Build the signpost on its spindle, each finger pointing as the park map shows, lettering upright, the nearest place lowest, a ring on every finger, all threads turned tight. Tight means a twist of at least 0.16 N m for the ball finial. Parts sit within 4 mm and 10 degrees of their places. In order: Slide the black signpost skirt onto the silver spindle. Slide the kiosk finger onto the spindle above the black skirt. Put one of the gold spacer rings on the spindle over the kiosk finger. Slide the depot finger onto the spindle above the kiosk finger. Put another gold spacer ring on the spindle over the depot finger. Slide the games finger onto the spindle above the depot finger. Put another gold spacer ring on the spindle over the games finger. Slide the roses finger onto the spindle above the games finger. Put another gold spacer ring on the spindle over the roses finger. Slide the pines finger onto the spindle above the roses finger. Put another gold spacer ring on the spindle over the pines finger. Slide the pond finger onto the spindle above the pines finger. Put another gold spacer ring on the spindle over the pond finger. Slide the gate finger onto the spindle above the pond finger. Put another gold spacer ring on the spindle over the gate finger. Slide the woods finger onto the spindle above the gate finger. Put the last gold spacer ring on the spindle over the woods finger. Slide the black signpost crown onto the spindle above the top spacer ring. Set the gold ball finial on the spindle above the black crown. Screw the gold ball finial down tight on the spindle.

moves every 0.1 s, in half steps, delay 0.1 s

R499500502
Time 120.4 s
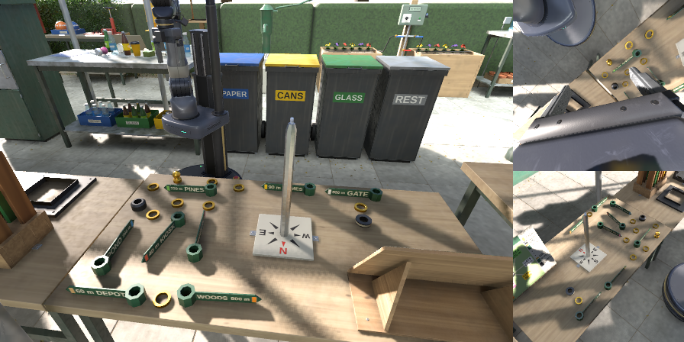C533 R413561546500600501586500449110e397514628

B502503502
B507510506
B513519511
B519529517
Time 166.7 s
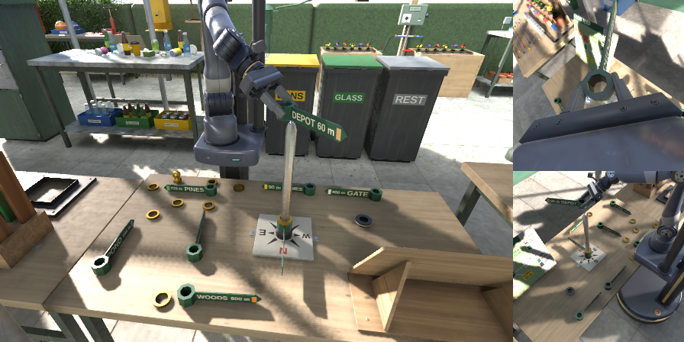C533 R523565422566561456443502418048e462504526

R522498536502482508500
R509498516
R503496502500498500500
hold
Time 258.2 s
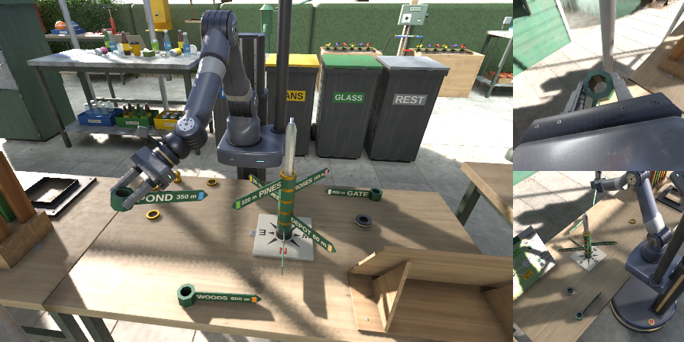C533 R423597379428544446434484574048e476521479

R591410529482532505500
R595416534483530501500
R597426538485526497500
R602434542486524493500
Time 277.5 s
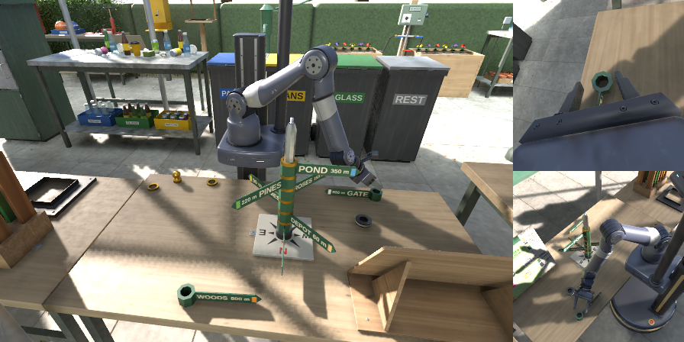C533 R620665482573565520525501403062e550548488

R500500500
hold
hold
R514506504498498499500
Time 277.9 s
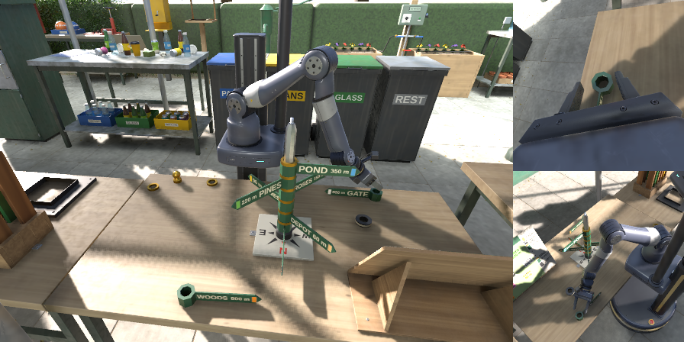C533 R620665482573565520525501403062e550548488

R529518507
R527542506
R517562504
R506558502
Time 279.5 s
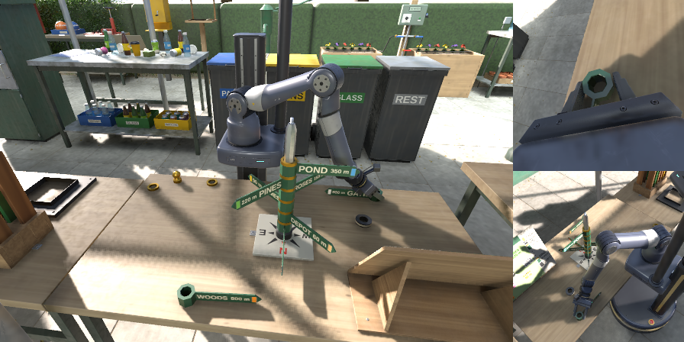C533 R625679483573565520526500404048e557561487

hold
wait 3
R500480500
R498456499
R495418497499498497500
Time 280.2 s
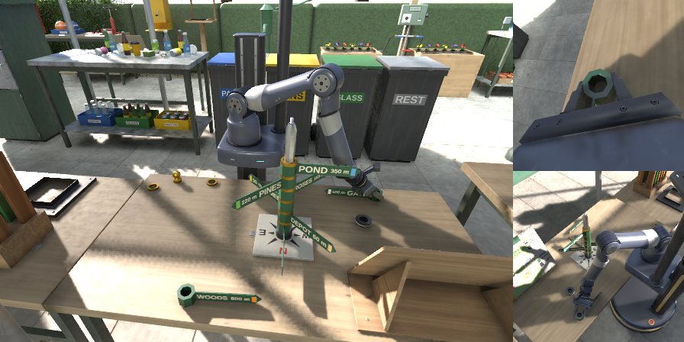C533 R626677483573565520526500403048e556558488

R489388491497494493500
R476374482497490491500
R465372477497488491500
R455374470497490491500
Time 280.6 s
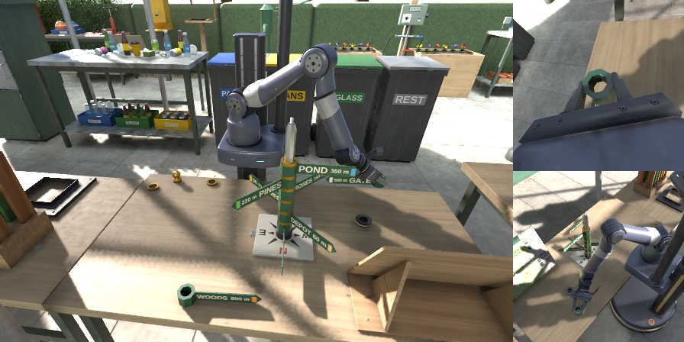C533 R622653480575562523531497405048e544539489

R449382468497492491500
R441384466497492491500
R436388462498494492500
R432390457500498493500
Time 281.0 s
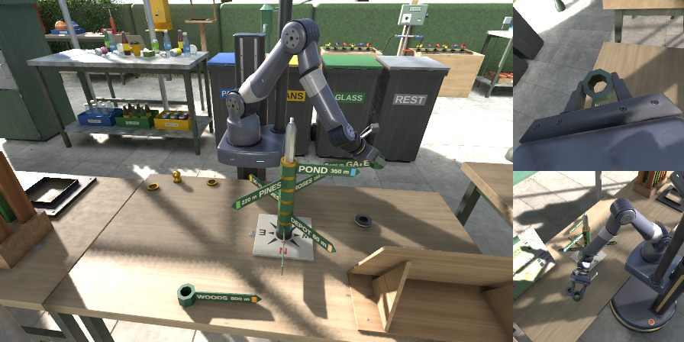C533 R611628473578557526536492407048e526524492

R429392455500498493500
R427396454500500493500
R424398452
R422402451501502496500
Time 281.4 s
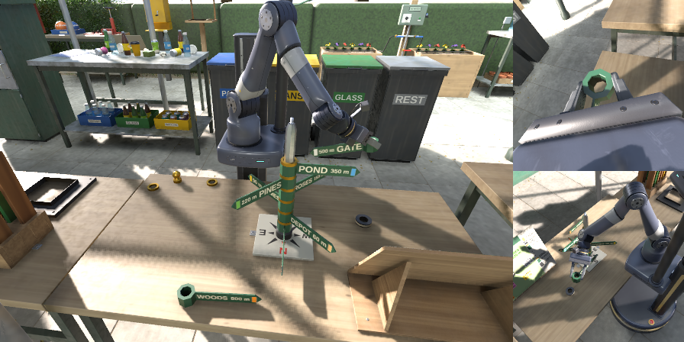C533 R595605463581553526536491407048e509514497

R422402448499504494500
R421404450498504496500
R416406449497504498500
R413412450498504499500
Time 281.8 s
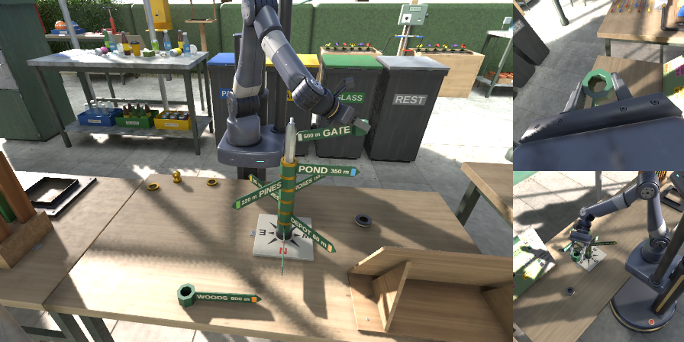C533 R578585452582551524534489407048e497509504

R406416450499504502500
R401424451499504504500
R393434451500504507500
R385448450502504511500
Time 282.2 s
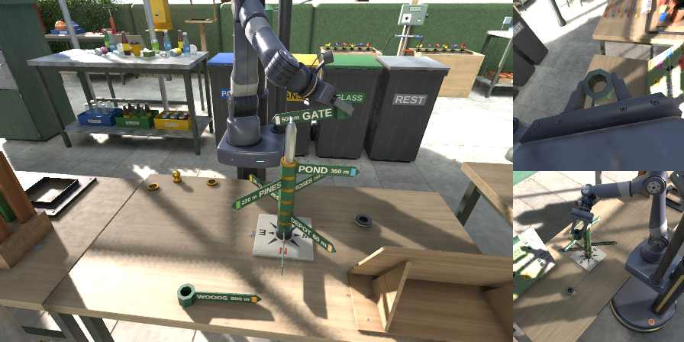C533 R558568441582554521531489406048e490507506

R381466452504506515500
R389486457507506514500
R402498463510506514500
R428504474509504511500
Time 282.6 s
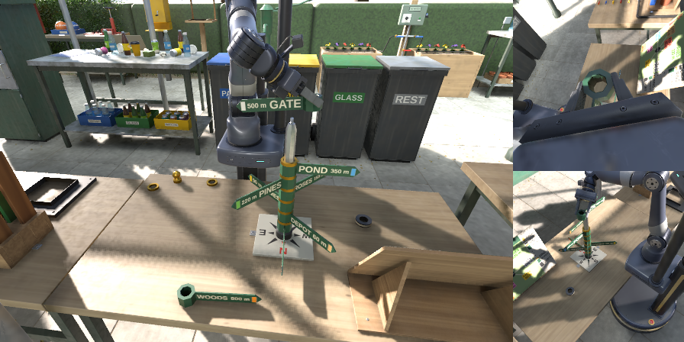C533 R534563432577561520528496404048e485508502

R457506486504502508500
R479504496502502504500
hold
R497496501
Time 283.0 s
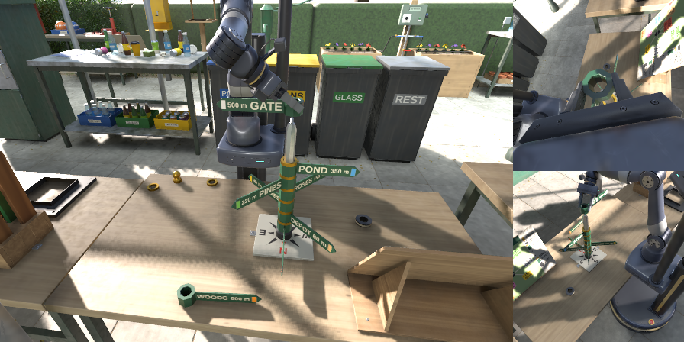C533 R526564429574564521526501403048e484509500

hold
hold
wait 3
R498496503
hold
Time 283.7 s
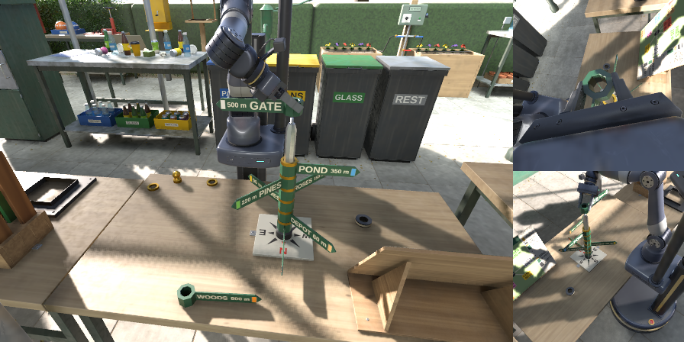C533 R526564429574564521526501403048e484509500

hold
hold
R498510503
R498526503
R498538503
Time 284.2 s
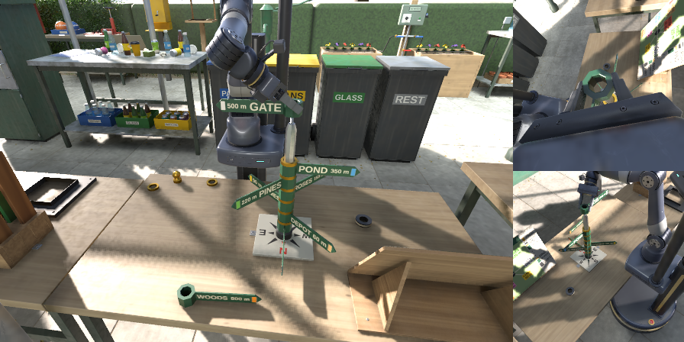C533 R526567429574564521526501403048e484509499

R499544502
R499548502
R497554501
R496566502
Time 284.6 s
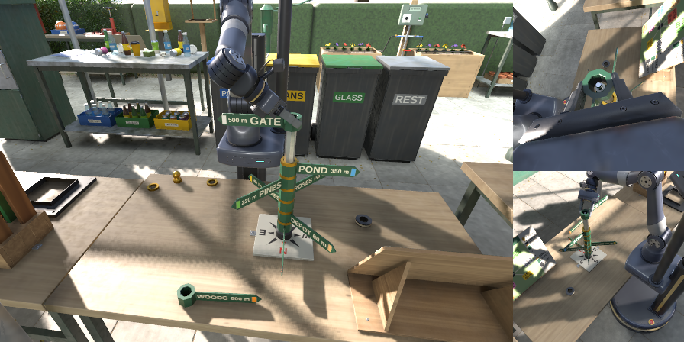C533 R525578429574564521526501403048e484510496

R498580503
R499582502
R499574502
R499552502
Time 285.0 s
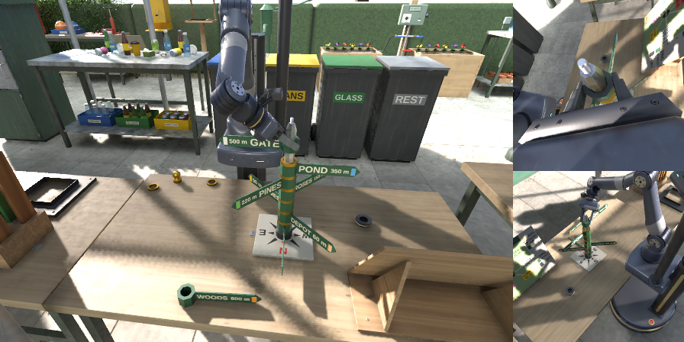C533 R526596429574564521526501403048e484514489

R498532503499500502514
R498512503
hold
R499500502
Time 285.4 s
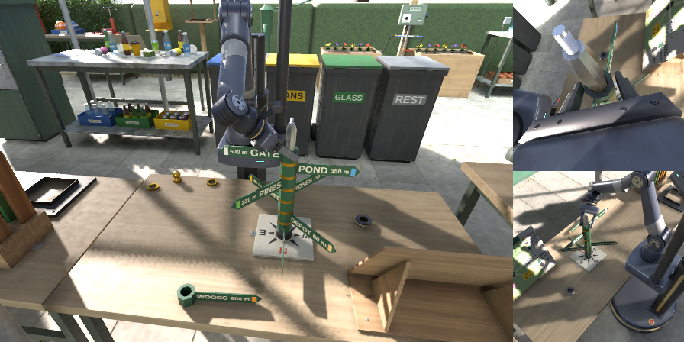C533 R525600429574564520526501403062e484515487

hold
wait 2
R489484498
R473466494
R446450491
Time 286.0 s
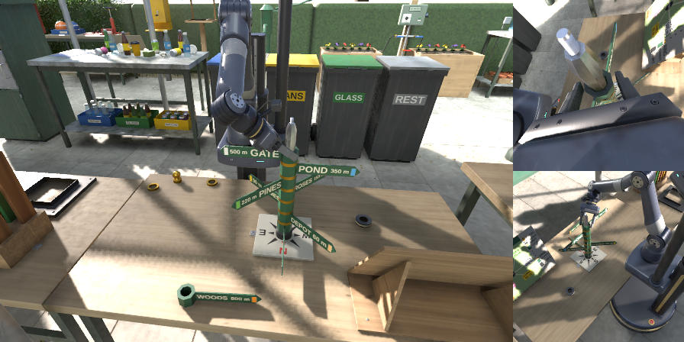C533 R523597428574564520526501403062e483514488

R425440491498498499500
R407444513492496497500
R397460542488494497503
R396486570489492495500
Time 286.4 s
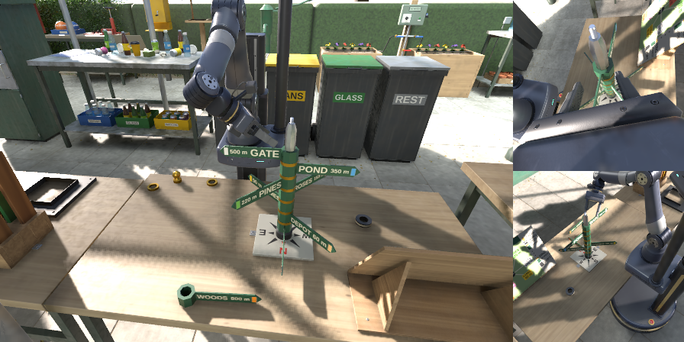C533 R504586431574564519528495404062e476511495

R404512583491490496500
R411536590495488497500
R419554590499490497500
R423568583501492498500
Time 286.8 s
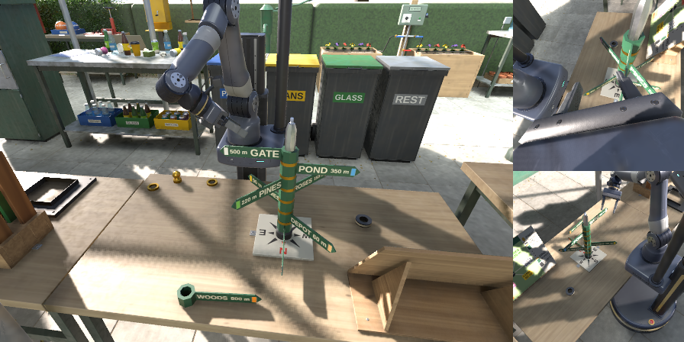C533 R484592449575562521534490407065e470510501

R424578582503494499500
R426582578506496502500
R430586576506498502500
R431590574507500504500
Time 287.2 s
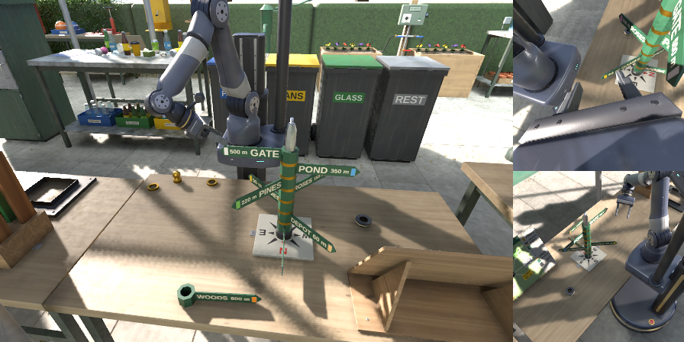C533 R468609466575561524536492407065e460513499

R434592574507500504500
R439594574507498504500
R442598577507496504500
R449602577506496506500
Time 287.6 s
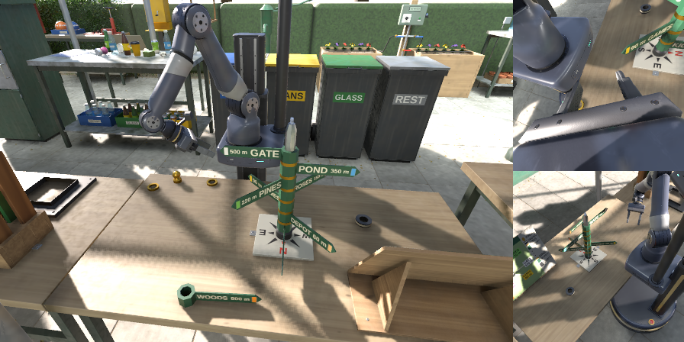C533 R454629482574562527537497407065e444521496

R456604577506494506500
R463604577504490505500
R471606577502488504500
R481598572499486504500
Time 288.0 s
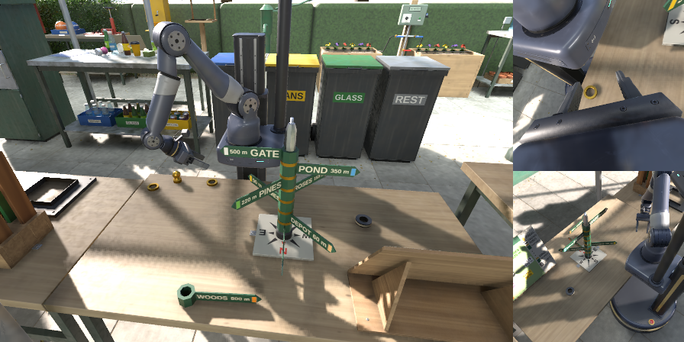C533 R446652499571563533542500409065e427535494

R489586560499486504500
R496562543499490502500
R499540526499494502500
R501518513499496502500
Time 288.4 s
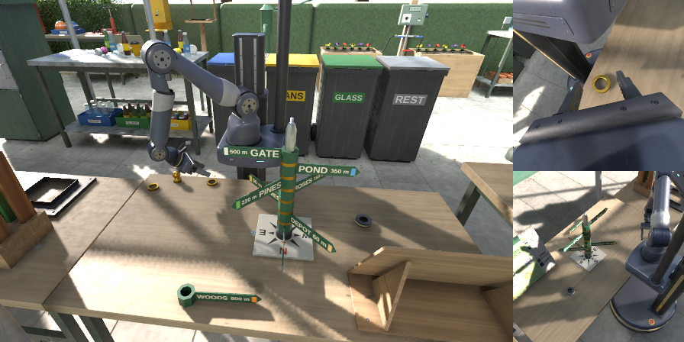C533 R444666508568564537548500412065e418545494

hold
R500500500
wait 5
R503500499
hold
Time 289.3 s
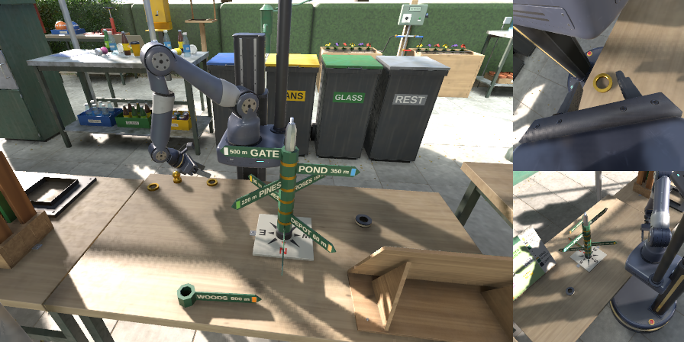C533 R444667509567564538549500413065e418546494

hold
hold
R516506508
R531518516
R529542514
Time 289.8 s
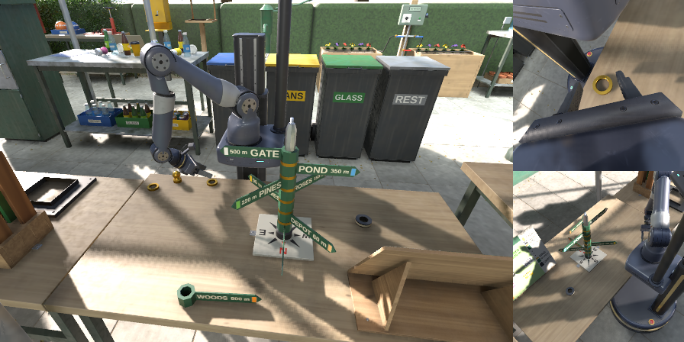C533 R448669510567564538549500413065e417547493

R518562509
R508558506
R503540502
R500520500
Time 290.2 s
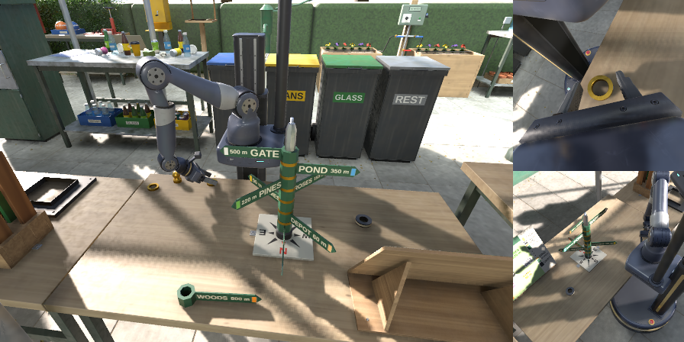C533 R450680512567564538549500413065e412558490

hold
hold
R500498500499500502472
hold
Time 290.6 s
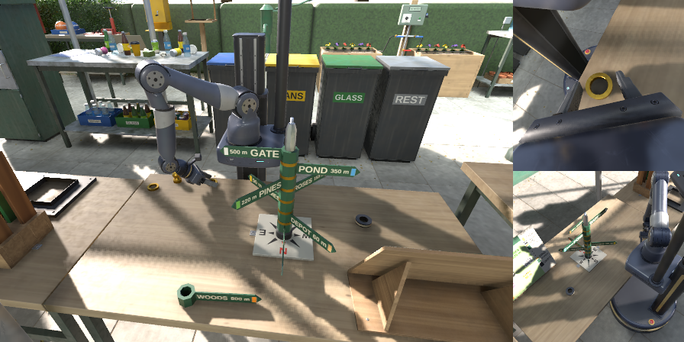C533 R450681512567564538549500413064e412558490

hold
hold
hold
hold
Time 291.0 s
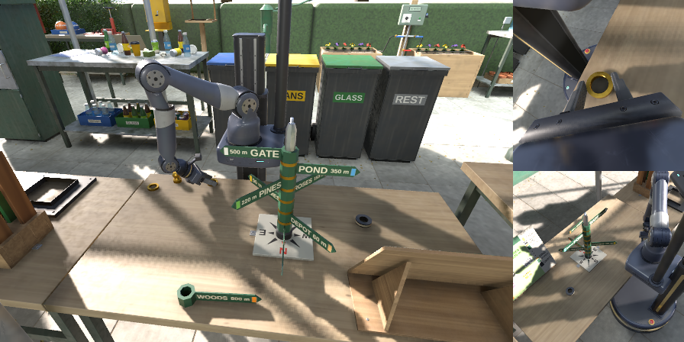C533 R450681512567564537549500413048e412558490

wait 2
R502482501
R501460498
R498436489502502501500
R497418476502502501500
R498406453499502504500
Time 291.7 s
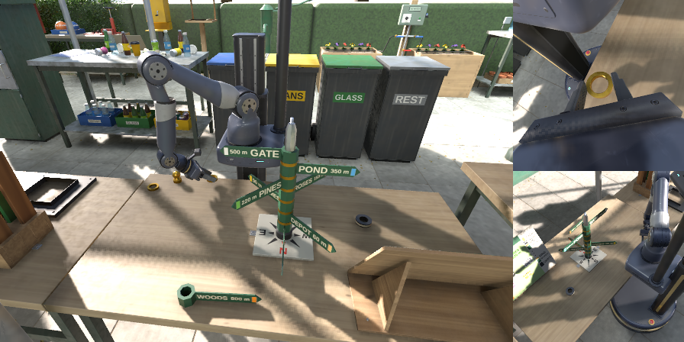C533 R450670510567565537548501412048e419546492

R502402432501504506500
R512400424501506506500
R520400422501508503500
R531400425501508503500
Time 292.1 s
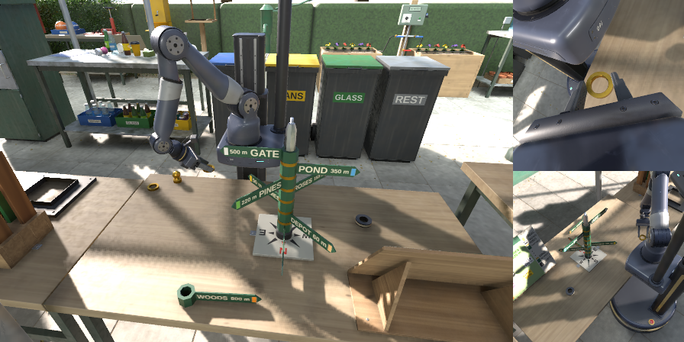C533 R451649495564568536545503411048e437527492

R540400426501508503500
R549402430501508503500
R554404430502508501500
R558404431500506500500
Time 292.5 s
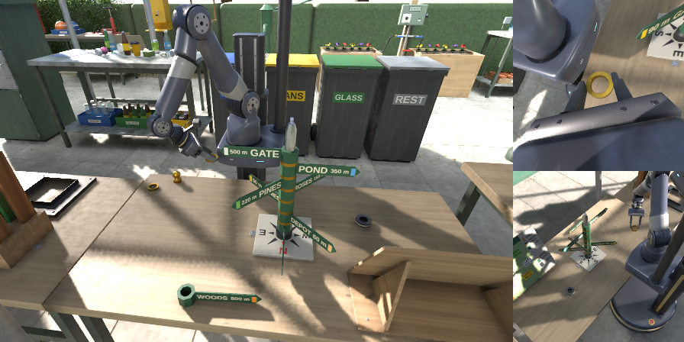C533 R460628480564569532540505409048e456515497

R563406431500506500500
R564408432497508501500
R564408432496508499500
R567408432493506500500
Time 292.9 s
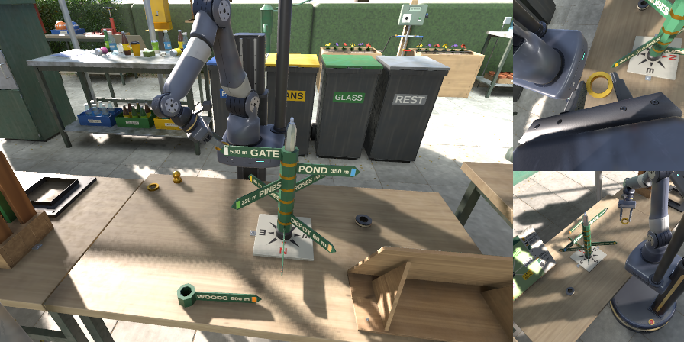C533 R473607465565571529536505407048e469509503

R570410431493506500500
R573410433492506497500
R575410434489504495500
R578412437490504493500
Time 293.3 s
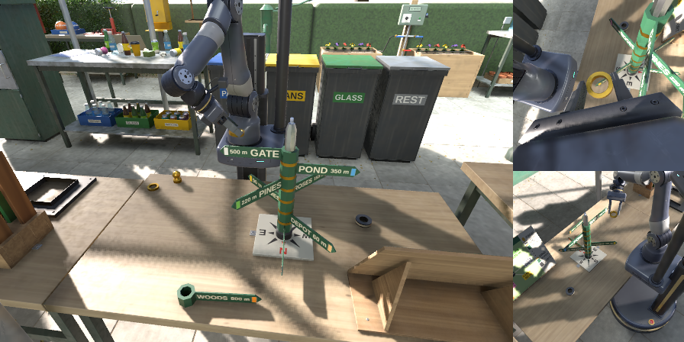C533 R489588450566572523533500406048e477507508

R584414438491506492500
R589422442494506491500
R595430443498506489500
R593454447507506490500
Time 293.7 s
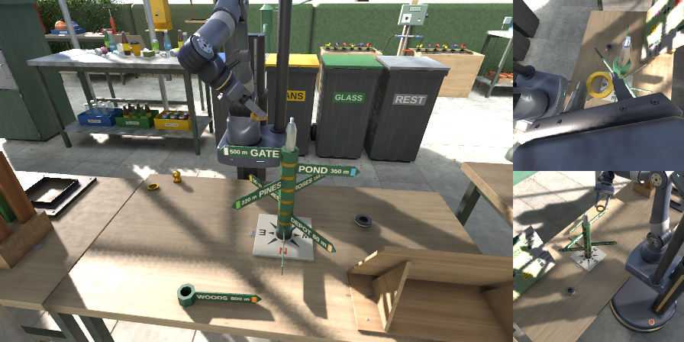C533 R508570437570570517530493405048e481507507

R586476454513508492500
R564494468514508493500
R538504482511506495500
R516504491
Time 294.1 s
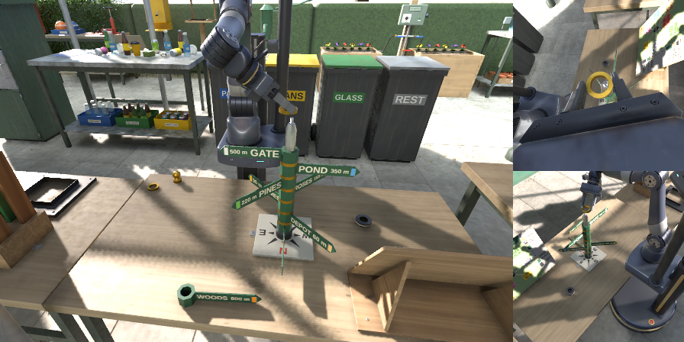C533 R524566429574564519525500403048e484509500

R505502496
R500500500500500500500
R499500502
hold
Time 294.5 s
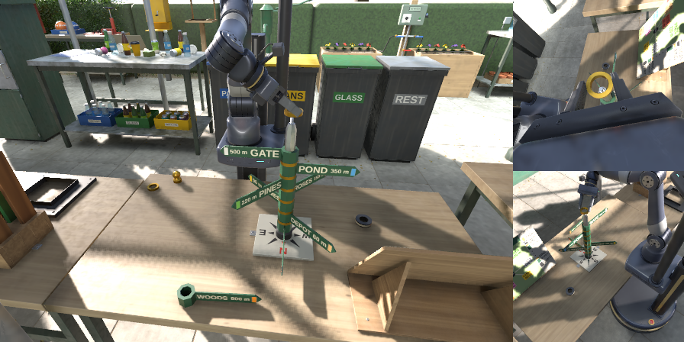C533 R525567428574564519524501403048e484509499

hold
hold
hold
R496498502
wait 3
R498516503
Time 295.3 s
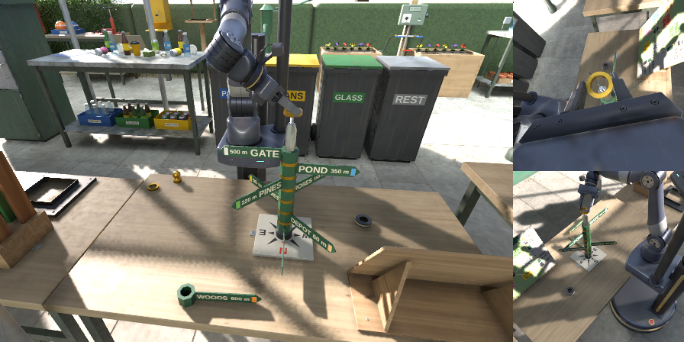C533 R525566428574564519524501403048e484509499

R497536505
R496554502
R497568501
R499580502
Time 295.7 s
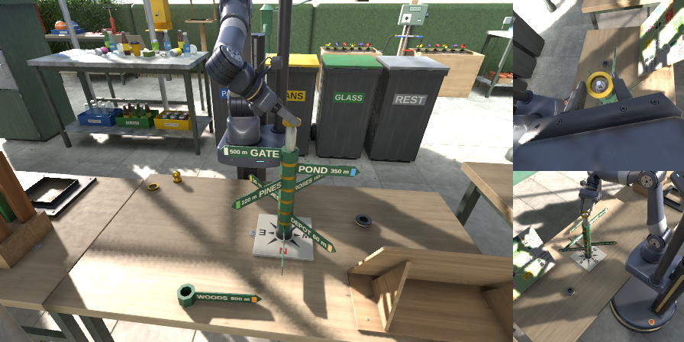C533 R524578429575564519524501403048e483510497

R499586502
R499570502
R499542502499500502517
R499518502
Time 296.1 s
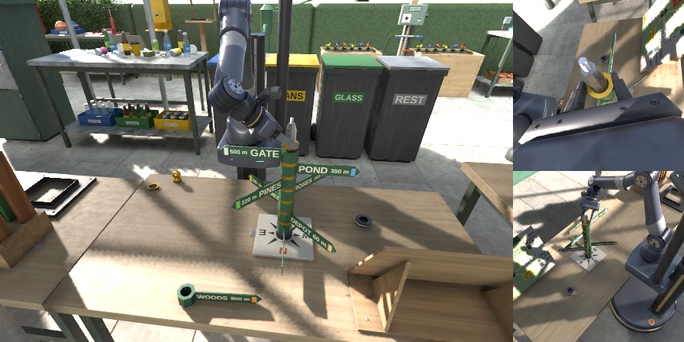C533 R524592429574564519524501403053e483513491

hold
hold
hold
hold
R488486499
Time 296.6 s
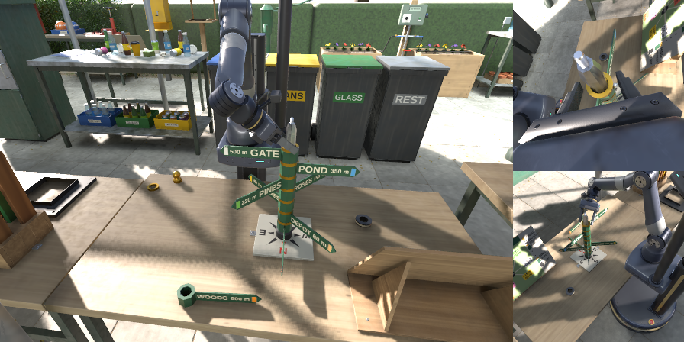C533 R524593429574564519524501403065e483513491

R474470495
R452452490
R428444481501502498500
R415468465503510495500
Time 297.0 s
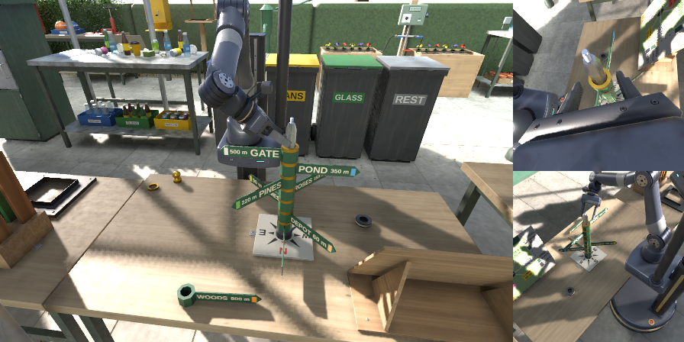C533 R515584426574564519524501403065e480512492

R411500450506516492497
R413534442510520492500
R414556438512522493500
R418572439512520493500
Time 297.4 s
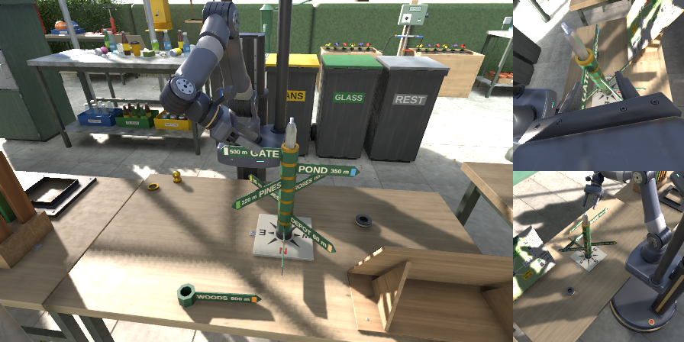C533 R496590414580559512510507401062e470520481

R422580441509520494500
R425584440507520497500
R426586441503520499500
R428588442502520501500
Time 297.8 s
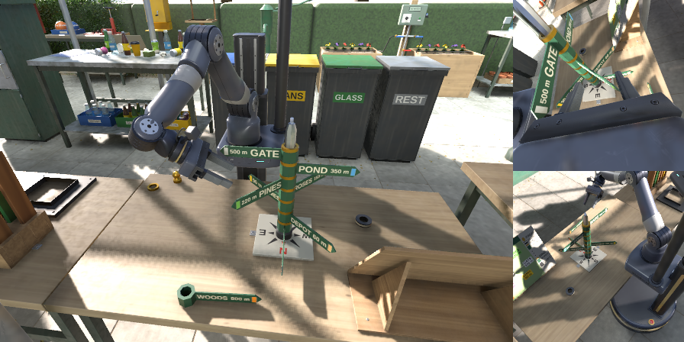C533 R479608400583556504496512401062e458535467

R428590442501520503500
R431590442498522503500
R433590441494522506500
R433594441493522507500
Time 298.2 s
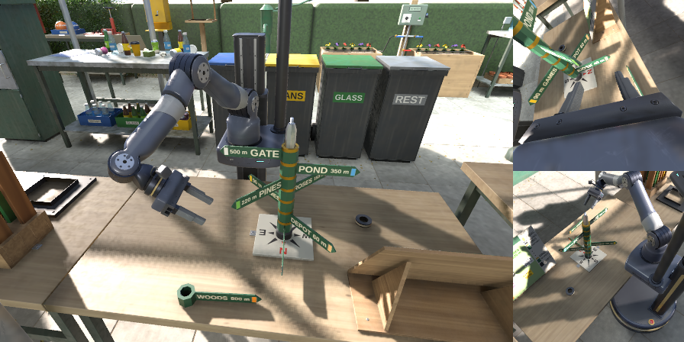C533 R463628387581557490480511403062e448552459

R438598442492522509500
R446602445493522510500
R452606446493522510500
R462598456493520510500
